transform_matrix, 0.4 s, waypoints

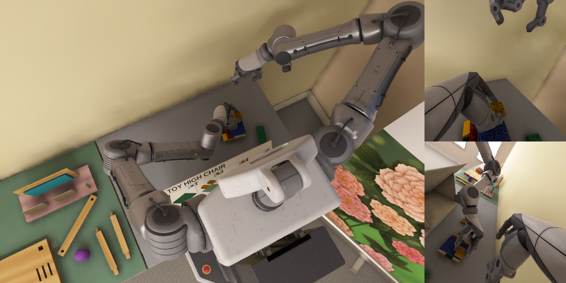R 494 -238 255, -3 2 -100, 24 97 2, 35, tips 14 15 125, 16 86 127, 7 47 80, -11 43 71. L 443 -197 83, -13 -68 -73, -98 19 -1, 14, tips 15 -29 134, 16 -70 135, 7 -48 68, -11 -47 60. Base. Camera 16 186 1335, 28 -18 -94, -45 -89 4
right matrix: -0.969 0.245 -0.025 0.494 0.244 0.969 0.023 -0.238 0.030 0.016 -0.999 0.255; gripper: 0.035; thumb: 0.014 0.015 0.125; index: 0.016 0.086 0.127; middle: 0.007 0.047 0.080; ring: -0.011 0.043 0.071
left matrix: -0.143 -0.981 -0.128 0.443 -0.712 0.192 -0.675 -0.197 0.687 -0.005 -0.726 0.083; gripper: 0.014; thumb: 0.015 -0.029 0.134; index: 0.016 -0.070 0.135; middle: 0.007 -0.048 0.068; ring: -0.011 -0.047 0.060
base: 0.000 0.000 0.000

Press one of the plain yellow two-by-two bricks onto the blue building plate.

right matrix: -0.969 0.245 -0.025 0.494 0.244 0.969 0.024 -0.238 0.030 0.017 -0.999 0.255; index: 0.016 0.085 0.127; middle: 0.006 0.047 0.080
left matrix: -0.148 -0.979 -0.139 0.445 -0.706 0.203 -0.679 -0.199 0.693 -0.002 -0.721 0.076; gripper: 0.000; thumb: 0.017 -0.068 0.117; index: 0.023 -0.032 0.117; middle: 0.007 -0.047 0.068; ring: -0.011 -0.046 0.061
